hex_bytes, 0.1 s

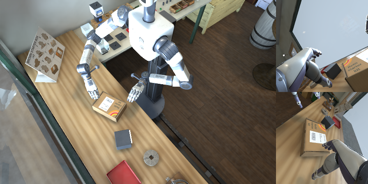R -321 1314 780, -3 100 3, 51 4 -86, 96, tips 15 -12 123, 21 106 124, 4 106 125, -12 106 121, -28 102 103. L -30 1282 695, -38 57 -73, 27 82 51, 96, tips 15 12 123, 21 -106 124, 4 -106 125, -13 -107 122, -28 -104 102. Base. Camera 2244, 1 86 51, 100 -2 0

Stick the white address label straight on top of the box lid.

7707618067DA80B8C1000800800800800800800800800800800800800800800800800800800800800800000800800800800800800800800800800800800800800800800800800
